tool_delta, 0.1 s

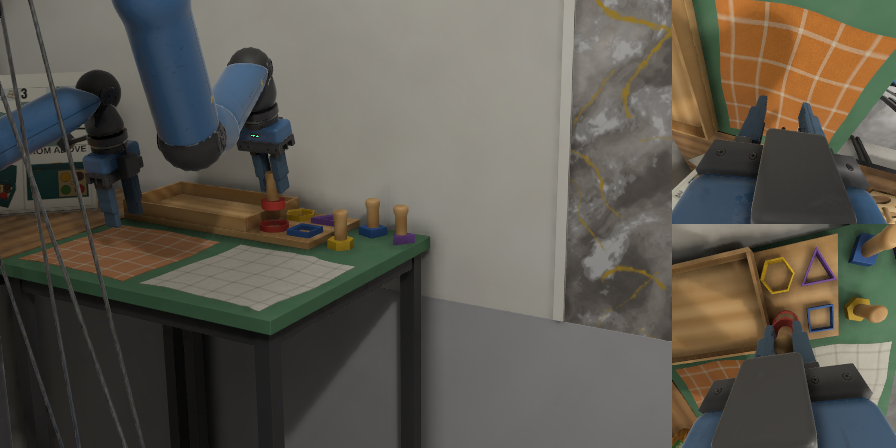R -122 459 1920, 14 97 21, 84 -1 -54, 25. L -383 488 1834, 9 98 15, -53 17 -83, 47. Base. Camera 1360, -1 27 96, 100 2 0

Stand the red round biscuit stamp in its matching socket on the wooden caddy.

R495500516500500500487 L501500500 B500500500
